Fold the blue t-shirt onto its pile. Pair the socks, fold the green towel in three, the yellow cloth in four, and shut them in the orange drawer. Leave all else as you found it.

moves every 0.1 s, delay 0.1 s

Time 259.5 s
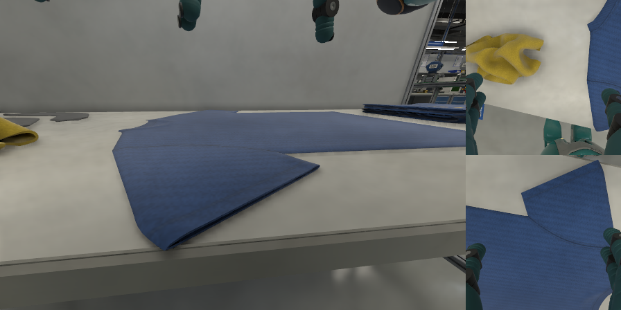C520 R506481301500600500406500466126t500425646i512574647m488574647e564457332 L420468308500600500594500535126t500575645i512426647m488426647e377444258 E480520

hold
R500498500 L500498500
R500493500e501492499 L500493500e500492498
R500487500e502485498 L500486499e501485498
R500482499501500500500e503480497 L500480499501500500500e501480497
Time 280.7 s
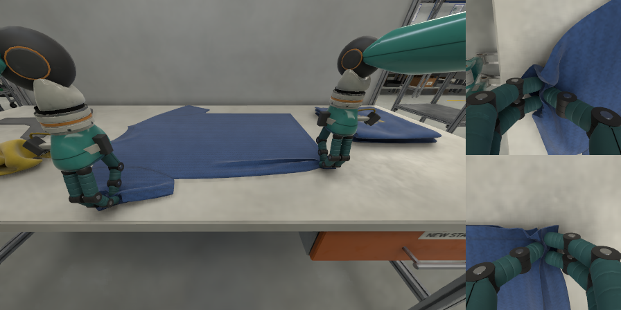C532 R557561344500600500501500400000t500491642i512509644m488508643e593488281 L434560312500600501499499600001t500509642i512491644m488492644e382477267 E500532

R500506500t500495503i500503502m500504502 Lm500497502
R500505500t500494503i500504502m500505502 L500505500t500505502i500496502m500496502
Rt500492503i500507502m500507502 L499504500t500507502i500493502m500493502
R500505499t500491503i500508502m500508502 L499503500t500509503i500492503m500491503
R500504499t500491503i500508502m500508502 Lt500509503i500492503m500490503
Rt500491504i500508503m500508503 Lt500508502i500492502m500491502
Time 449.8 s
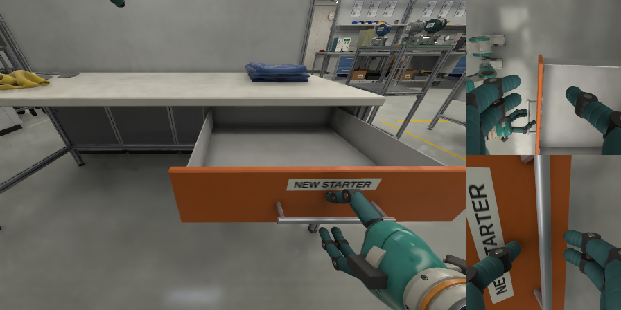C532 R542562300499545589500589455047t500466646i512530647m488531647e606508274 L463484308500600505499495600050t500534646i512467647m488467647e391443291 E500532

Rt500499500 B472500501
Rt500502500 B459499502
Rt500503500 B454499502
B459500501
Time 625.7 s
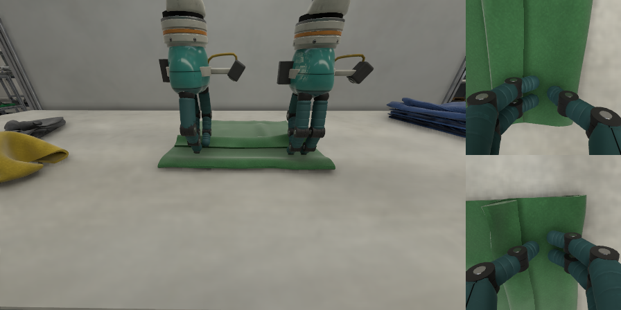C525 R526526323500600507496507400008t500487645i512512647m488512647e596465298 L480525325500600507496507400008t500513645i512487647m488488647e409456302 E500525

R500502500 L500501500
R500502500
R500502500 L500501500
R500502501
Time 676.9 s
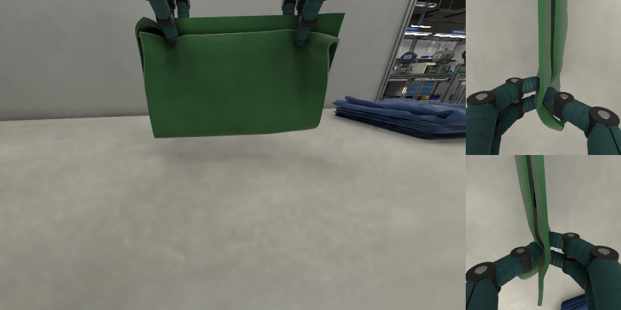C525 R521484326500599517500483599000t500491642i512509644m488509644e588445300 L474484326501598518500518402000t500506641i512490645m488490645e401438293 E500525

B507488434
B507487430
B507486426
Rt500524486 L500500499500500500500 B507485423
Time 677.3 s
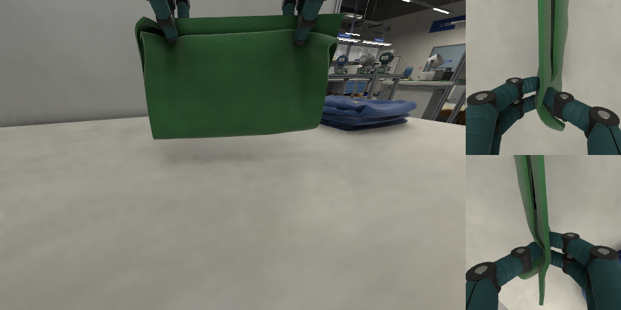C525 R521484326500599517500483599000t500491642i512508644m488509644e588445301 L474484326501598518500518402000t500506641i512490645m488490645e400438292 E500525

B507485421
L500500500 B507484420
B507484418
B508484417
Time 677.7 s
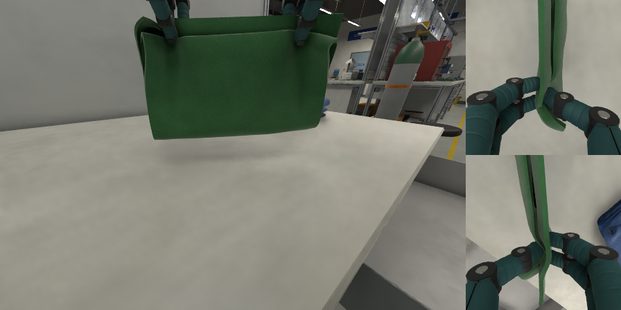C525 R521484326500599517500483599000t500492642i512509644m488509644e587445301 L474484326500598517500517402000t500506641i512490644m488491645e400438292 E500525

B508484416
B508484417
B507484418
B507485419
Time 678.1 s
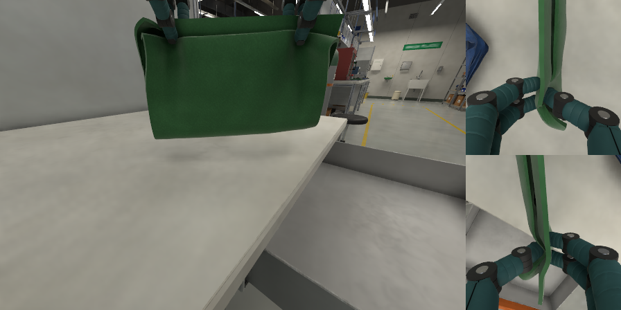C525 R521484326500599517500483599000t500492642i512508644m488509644e591445299 L474484326500598517500517402000t500506641i512490644m488491644e403438295 E500525

B507485420
Ri500481491 B507485423
B507485425
B507486429
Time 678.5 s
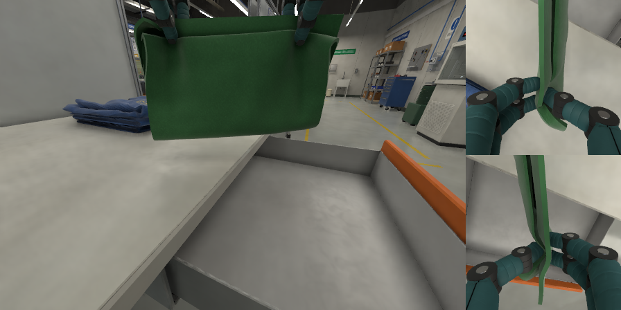C525 R521484326500599517500483599000t500492642i512508644m488509644e587445301 L474484326500598517500517402000t500506641i512491644m488491644e400438292 E500525

Rt500524485 B507487432
B506488437
B505489442
Rm500480491 B505490446
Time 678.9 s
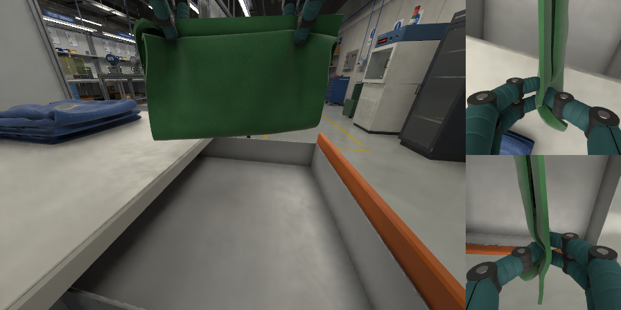C525 R521484326500599517500483599000t500492642i512508644m488509644e588445300 L474484326500598517500517402000t500506641i512491644m488491644e400438293 E500525

B505491451
B504492457
B504493463
B503494469
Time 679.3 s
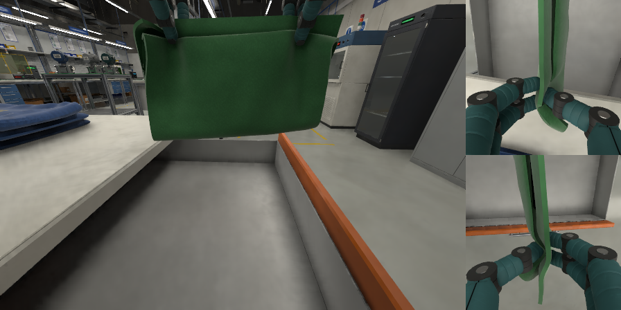C525 R521484326500599517500483599000t500492643i512508644m488509645e591445299 L474484326500598518500518402000t500506641i512491644m488491644e403438295 E500525

B503496475
Rm500480490 B502497481
B501498488
B500499494
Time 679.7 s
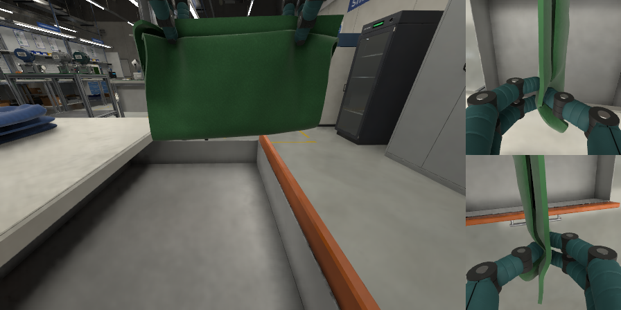C525 R521484326500599517500483599000t500492643i512508644m488509645e591445299 L474484326500598518500518402000t500506641i512491644m488491644e403438295 E500525

hold
hold
hold
hold
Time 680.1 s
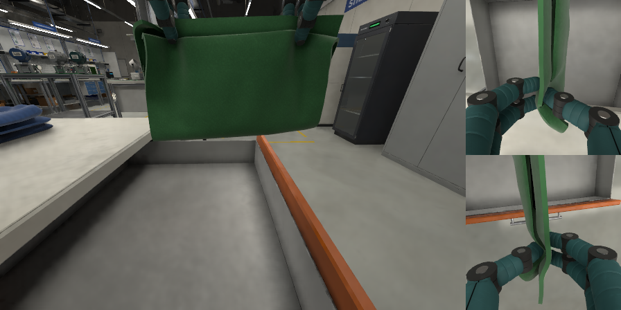C525 R521484326500599517500483599000t500492643i512508644m488509645e591445299 L474484326501598518500518402000t500506641i512491644m488491644e403438295 E500525

hold
hold
L500500500
R500500500 E500504
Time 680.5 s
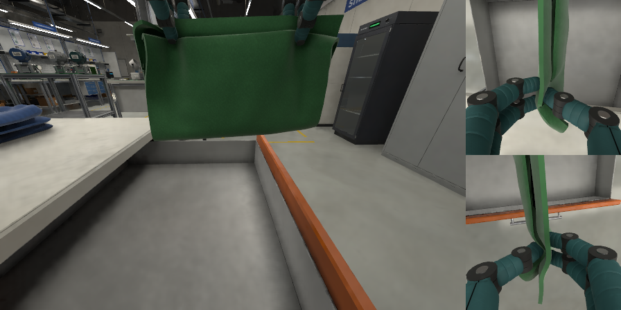C525 R521484326500599517500483599000t500492643i512508644m488509645e591445299 L474484326501598518500518402000t500506641i512491644m488491644e403438295 E500525

E500522
E500546
E500560
E500553
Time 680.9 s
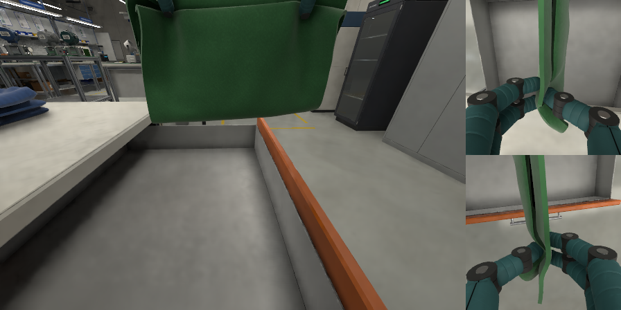C531 R521482327500599517500483599000t500492643i512508644m488509645e591443299 L474482326500598518500518402000t500506641i512491644m488491644e403435296 E500532

hold
hold
hold
hold
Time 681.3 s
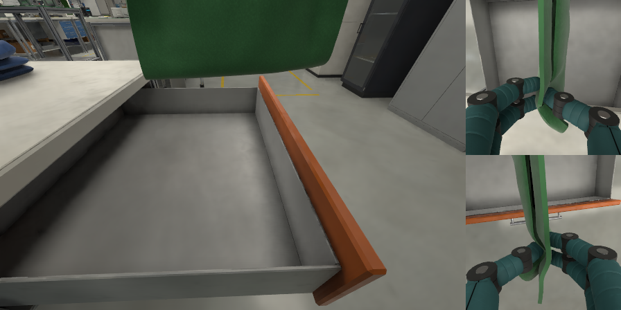C540 R521479328500599517500483599000t500492643i512508644m488509645e591440301 L474479327501598518500518402000t500506641i512491644m488491644e403433297 E500540

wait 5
R492501514 L491501514
R484501529501499500500 L483502527501499500500
R481503533 L480503532
R482504532501499500500 L481504531501499500500
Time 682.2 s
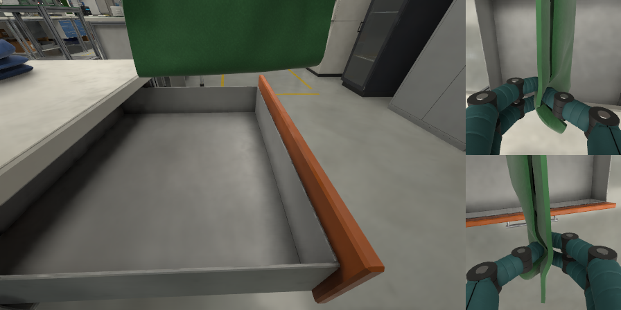C540 R517480336500599517499483599000t500492643i512508644m488509645e583441304 L469479335500598518500518402000t500506641i512491644m488491644e401435297 E500540

R484504531502499500500 L483505529
R485505529502499500500 L484506527501499501500
R486506528502499500500 L485507526
R487507527502499500500 L487508525501499500500
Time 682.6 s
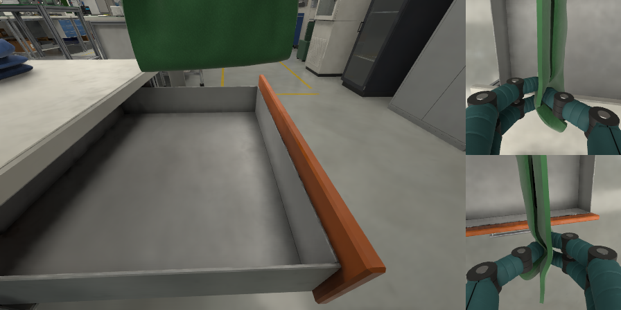C540 R510482347500598518498482598000t500492643i512508644m488509645e575442307 L463481346500598519502519402000t500506641i512491644m488491644e400437297 E500540

R489508525502499500500 L488509524
R491508523502499500500 L490509522502499500500
R493508522 L492509521
R495509521501499500500 L494510520501499500500
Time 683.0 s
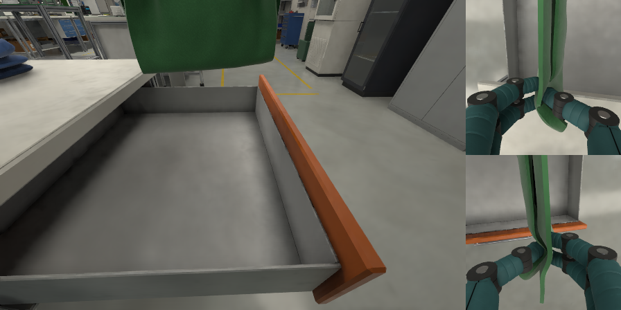C540 R505485358500598520497480598000t500492643i512508644m488509645e566444309 L458485357500598520503520402000t500506641i512491644m488491644e401440298 E500540

R497511519502499500500 L496512518501499500500
R498513519e491504501 L497513517
R499515518e490503501 L498515517502500501500
R499516517e490508501 L498518517
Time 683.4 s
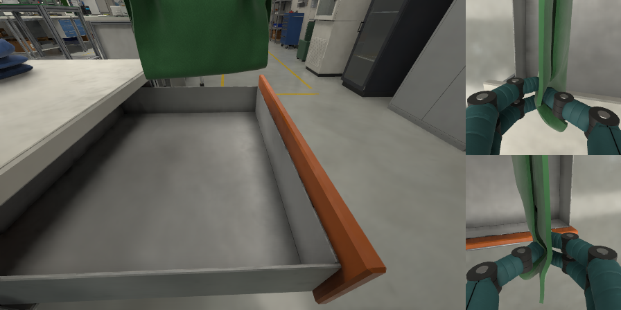C540 R503490367499598521496479598000t500492643i512508644m488509645e560446310 L455490365500598521504521402000t500506641i512491644m488491644e404443301 E500540

R499519516502500500500e492510501 L498521516
R499521515 L498522514501500500500
R499522513 L498521513502500500500
R500523511501500501500 L499523511
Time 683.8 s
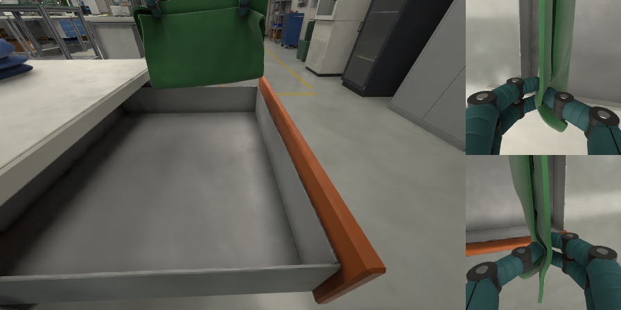C540 R502498374499597522496478597000t500492642i512508644m488509645e556450310 L454498372499598522504522403000t500506641i512491644m488491644e407447303 E500540

R500521510502500500500 L500522509
R501521509502500500500 L500522507501500500500
R501521506 L499521506502500500500
R501520505 L500520504
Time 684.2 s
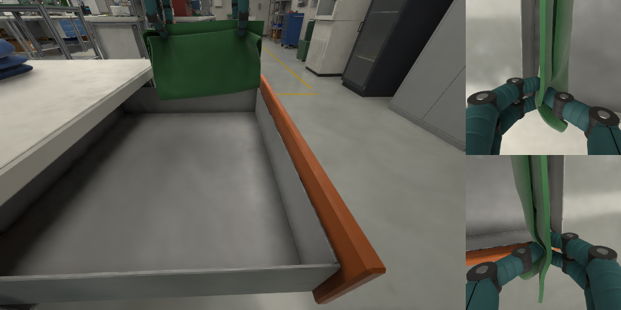C540 R501508378499597524496476597000t500492642i512508644m488509645e553455310 L454508376499597523504523403000t500506641i512491644m488491644e409452304 E500540

R501519504501500500500 L500520504
R501519504 L500520503
R501520503501500500500 L500520502501500500500
R501520503i500481490 L500520502
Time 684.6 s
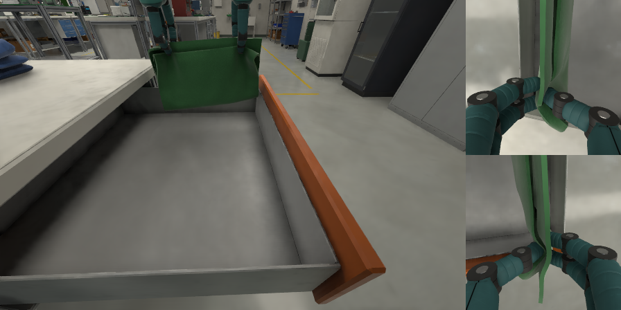C540 R501517380499597524495476597000t500492642i512508644m488509645e551460310 L454517378499597524504524403000t500506641i512491644m488491644e410457305 E500540

R501520502 L500520501
R501519501501500500500 L500519501501500500500
R501512501 L500512500
hold
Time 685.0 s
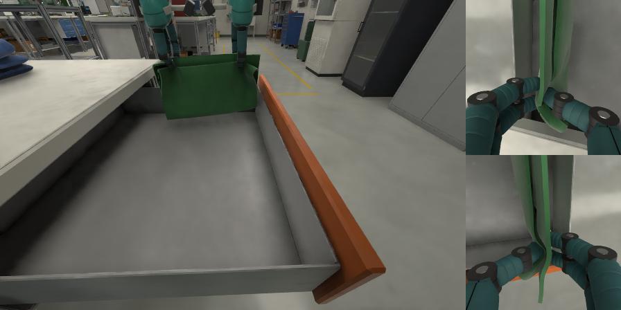C540 R501526381499597526495474597000t500492642i512508644m488509645e550465310 L454526379498597525504525403000t500506641i512491644m488491644e411462305 E500540

hold
hold
hold
hold
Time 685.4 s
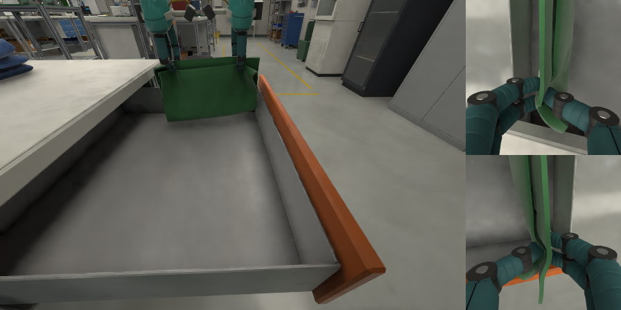C540 R501526381499597526495474596000t500492642i512508644m488509645e550466310 L454526379498597526504526403000t500506641i512491644m488491644e411462305 E500540

hold
hold
hold
hold
R502501500503501500500 L500501500503500500500e495496498
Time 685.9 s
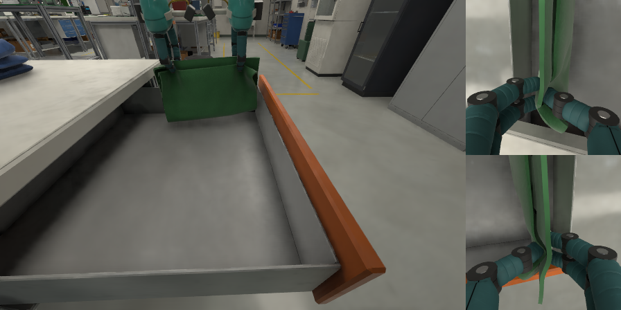C540 R501526381499597526495474596000t500492642i512508644m488509645e550466310 L454526379498597526504526403000t500506641i512491644m488491644e411462305 E500540

R502503500506501501500e515499501 L500503499506500500500
R502504499507500501500 L501504498507500500500
R501504499507500500500 L500504498507500499500
R501506498507500500500 L500506498507501500500
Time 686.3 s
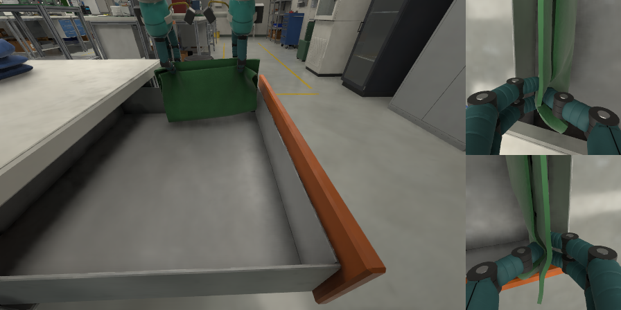C540 R501527381498595533496467594000t500492642i512508644m488509645e555465310 L454527379498595532504532406000t500506641i512491644m488491644e408461304 E500540

R501506498507500501500 L500506498507501500500
R501507496506501501500 L500507496506500500500m500519490
R501508494505501501500 L500508493505500500500
R500509491505500500500 L500509490505500499500
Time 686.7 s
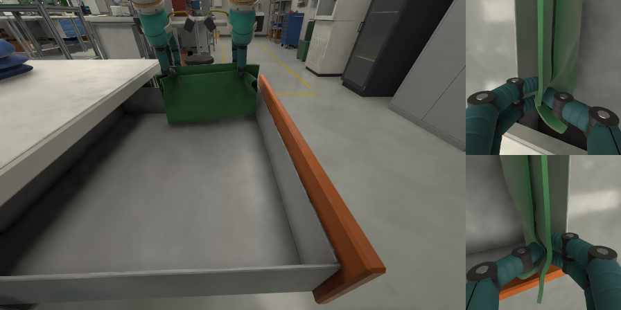C540 R501530380498591542497458591000t500492642i512508645m488509645e560467310 L454530378498591541504542409000t500505641i512491645m488491645e404462302 E500540

R500510488504500500500 L500509487505500499500
R500510487504500501500 L500510486505500500500
R500510487505500501500 L500510486504500500500
R500511487504500500500 L500510487504500500500
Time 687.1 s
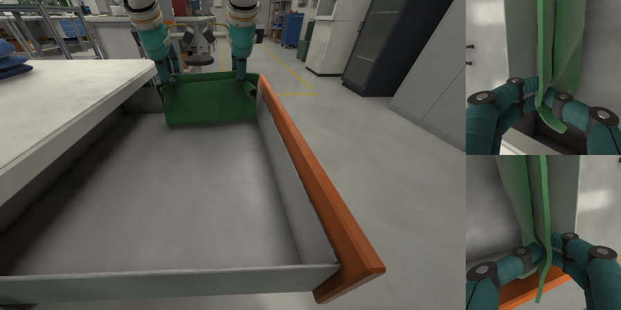C540 R501534375498588548497452588000t500492642i512508645m488509645e565470309 L454534374498588548504548413000t500505641i512491645m488491645e400464300 E500540

R500511487503500500500 L500510488504500500500
R501510488504500500500 L500510488503500500500
R501511488504500500500e507504498 L501511487503500500500
R501511488503500500500 L501511487503500500500
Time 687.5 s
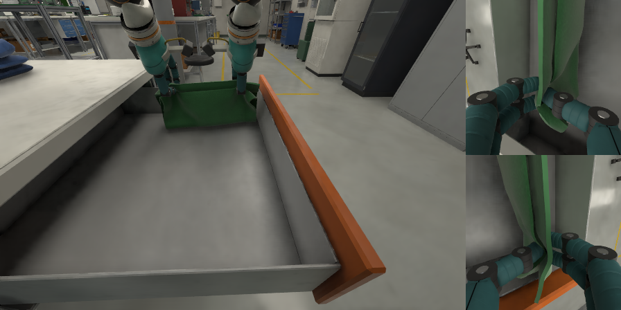C540 R501539370498585553497447585000t500492642i512508645m488509645e568473308 L454538368498585553504553415000t500505641i512491645m488491645e397466298 E500540

R500510488503500500500 L500511487503500500500
R500511488503500500500 L500511488504500500500
R500511487503500501500 L500511488504500500500
R500511487503500501500 L500511487503501500500m500520490
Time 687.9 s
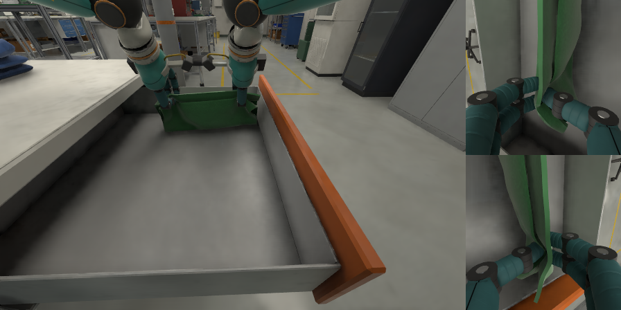C540 R502543365498582557497443582000t500493642i512508645m488509645e570476307 L454543363498582557504558418000t500505641i512491645m488491645e394470296 E500540

R501512487503500500500 L501512487502501500500
R501513487 L501513486502500500500
R500513486502500500500 L500513486502500500500
R500514486503500500500e501508498 L500513486502500500500
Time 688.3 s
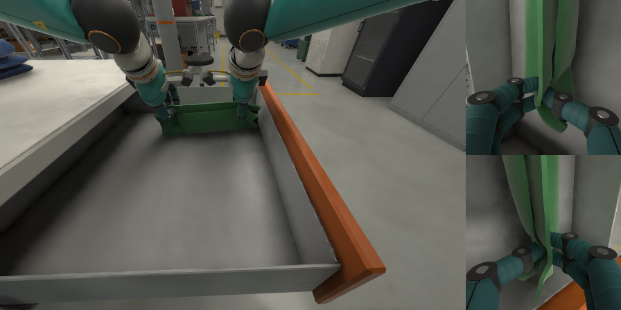C540 R502548359498580560497440580000t500493642i512508645m488509645e572480306 L454549357498580561504561421000t500505641i512491645m488491645e393474294 E500540

R500513487503499500500 L500512487503500500500
R500512489502499500500 L501512489
R500511490502500500500 L501511490502500500500
R500510491 L501510491
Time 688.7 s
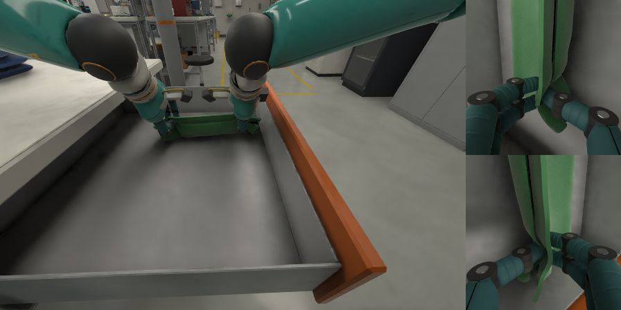C540 R502554354497577563497437577000t500493642i512508645m488509645e572483305 L455554352498577563503563423000t500505641i512491645m488491645e392479292 E500540

R500509492 L500509492
R500508493 L500508494
R500507495 L501508494
R501507496 L500507495
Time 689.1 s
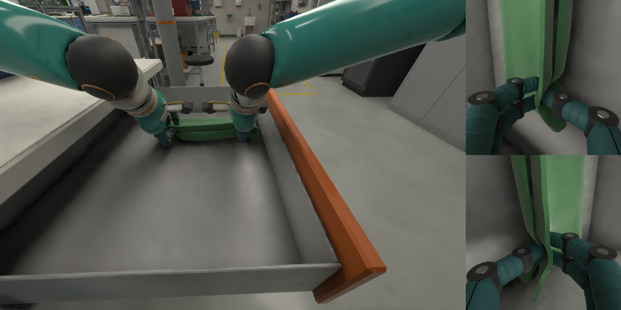C540 R502558350497577564497436577000t500493642i512508645m488509645e572487304 L455558348498577564504564423000t500505641i512491645m488491645e392482291 E500540

R501506496 L500506496e502501501
R500504497
hold
L500500500
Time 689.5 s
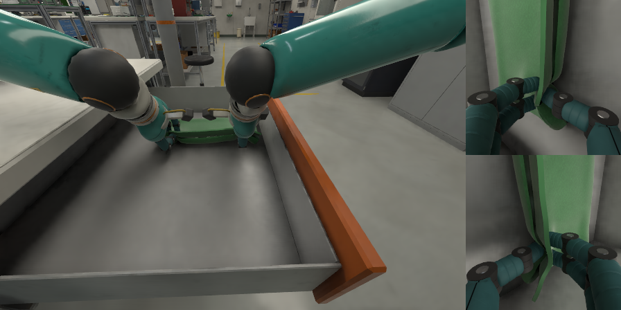C540 R502560348497577564497436577000t500493642i512508645m488509645e572489303 L455560347498577564503564423000t500505641i512491645m488491645e392483291 E500540

hold
Rt500522487i500482491m500481490 Lt500481489i500518491m500518491
R500499503t500517491i500487494m500486493 L499500502t500486493i500514494m500515494
R500498505t500514493i500489495m500488494 L499499504t500487494i500513494m500513494
R500498505t500509496i500493497m500492497 L500498504t500493497i500509496m500509496
R500498504t500498501i500502500m500501500 L500498503t500504501i500500499m500500499
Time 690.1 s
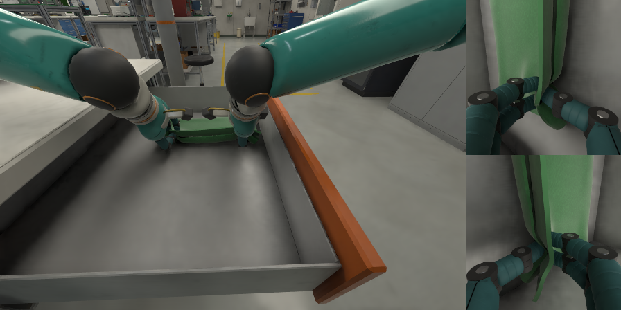C540 R502560349497577564497436577000t500492642i512509645m488509645e572488303 L455560347498577564503564423000t500505641i512490645m488490645e392482291 E500540

R500498503t500489502i500509501m500508501 L500498503t500513503i500492501m500492501
R500498502t500490502i500507501m500507501 L499498503t500512503m500494501
R500498501t500486502i500512501m500512501 L499499502500500501500t500516503i500488502m500489501
R500498501t500494501i500505501m500506500 L500499501t500507501i500494501m500494500
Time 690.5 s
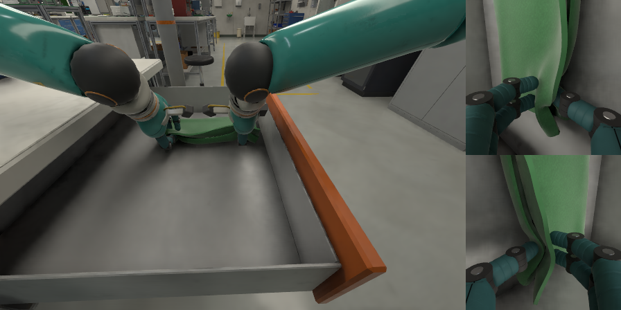C540 R502559351497577564497436577014t500484645i512515646m488515646e572488304 L455559349498577564503564423013t500515644i512485646m488485646e392482292 E500540

R500498501t500493500i500508500m500508500 L501498500t500508500i500492500m500492500
Rt500497500i500504500m500504500 Lt500503500i500496500m500496500
R500498500t500493500i500507500m500507500 L500498501t500507500i500493500m500493500
Rt500496500i500504500m500504500 L500498500t500504500
